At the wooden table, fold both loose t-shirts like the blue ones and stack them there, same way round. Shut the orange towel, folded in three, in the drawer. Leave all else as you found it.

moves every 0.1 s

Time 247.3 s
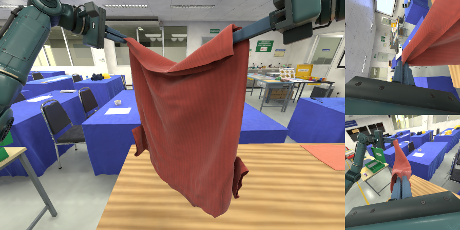C524 R531489339428530563566500575003e614531285 L456489399563527573482596480004e414525304 E500524

R487501498500499500500e496495503 L485501498501497500500
R473502498500498501500 L470502496501494500500
R466502497 L462503496501493499500
R467502497501499501500 L463503496501493499500
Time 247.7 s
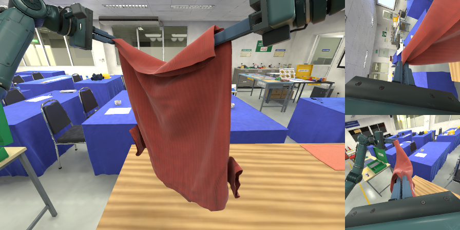C524 R520490338427530561564500577003e611529288 L444490397557526578485597479004e408528302 E500524

R469502498501498501500 L466502495501493499500
R470502498501498501500 L466501495502493500500e478505488
R469502498501498501500 L465502496501493500500e481505488
R468502497501498501500 L464502495501493499500e483507489
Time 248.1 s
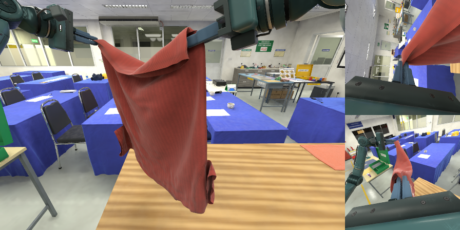C524 R508491337425528560562500578003e604527294 L430490395549524584487597480004e399531297 E500524

R468501497501499502500 L466503495501493499500e484507490
R469502497501499502500 L465503496501493500500e485506489
R469502497501498501500 L465502496501493500500
R469502498501498501500 L465502496502493499500
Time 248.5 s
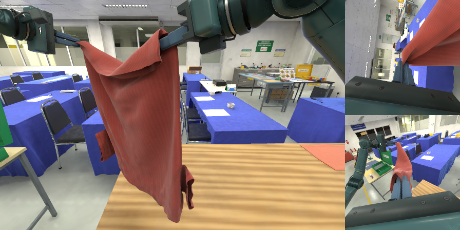C524 R494492336423526558560500580003e595524299 L415492393540523589490597480004e392533293 E500524

R469502498500498501500 L466502496502493499500
R469502498500498501500e480493508 L466502495501493500500
R469502497501498501500 L465502495501493500500
R469502497 L465502495501493499500
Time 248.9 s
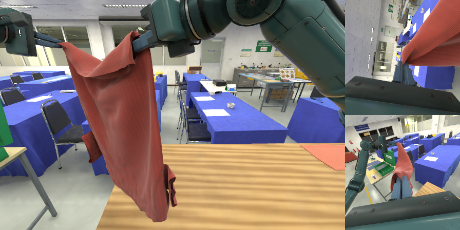C524 R480493335421525556558500581003e586522303 L399493391531521593493598481004e387535288 E500524

R468502498501499501500 L465502496501493499500
R468502498501498502500 L465502496502493500500
R469501497501498502500 L465502496502493500500
R469502497501498501500 L465502496501493499500
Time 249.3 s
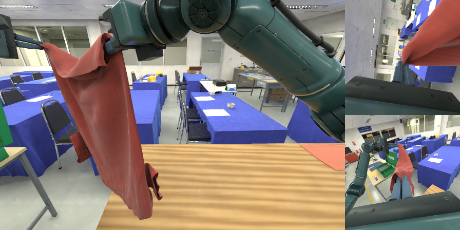C524 R464494333419522555556500583003e575520306 L382494389520519596496598482004e384536284 E500524

R469502497501498501500 L465502496501493499500
R471502498e478495502 L468501495502493499500
R482501498500499501500 L480501497501495500500
hold
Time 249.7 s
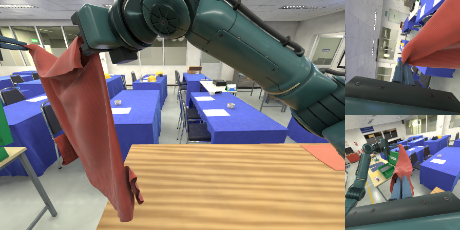C524 R454495333418521553555500584003e566519307 L371495388512517598498598483004e382537282 E500524

hold
hold
R500500500
hold
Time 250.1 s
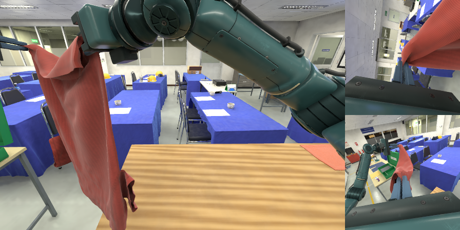C524 R454495333418521553554501584003e566519307 L371495388512518598498598483004e382537282 E500524

hold
R500499500
hold
hold
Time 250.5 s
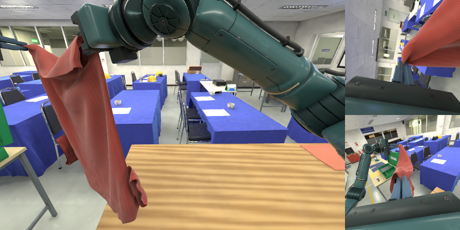C524 R454495333418521553554501584003e566519307 L371495388512518598498598483004e382537282 E500524

hold
R500500500
hold
hold
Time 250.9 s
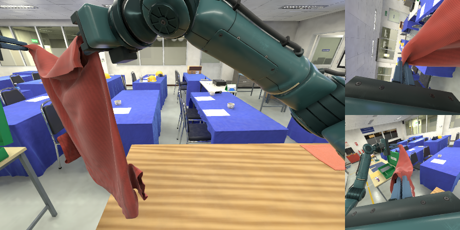C524 R454495333418521553554501584003e566519307 L371495388512518598498598483004e382537282 E500524

hold
B501497500
B502492500
B503488500
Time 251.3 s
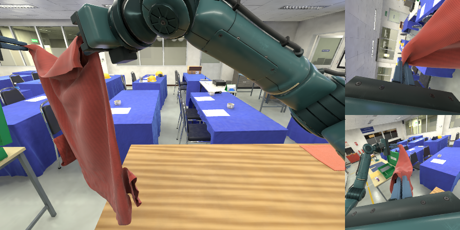C524 R454495333418521553554500584003e566519307 L371495388512518598498598483004e382537282 E500524

B505484501
B506481501
B506478501
B507474500
